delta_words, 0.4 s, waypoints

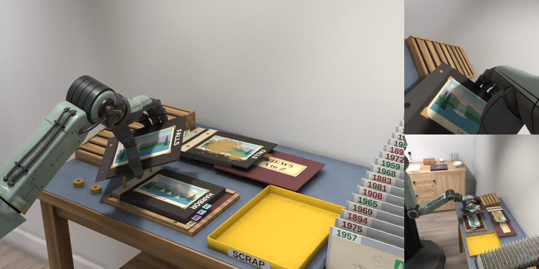R -133 552 1170, 35 91 23, 8 -28 96, 115, tips 20 -26 140, 28 138 140, 6 140 141, -16 138 138. Base. Camera 666, -1 41 91, 100 2 0

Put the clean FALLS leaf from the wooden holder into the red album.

R right 27 down 20 near 19 tipnear 3 cw 12 tipleft 11t497504501i500492503m500499500r500494502 B500500500
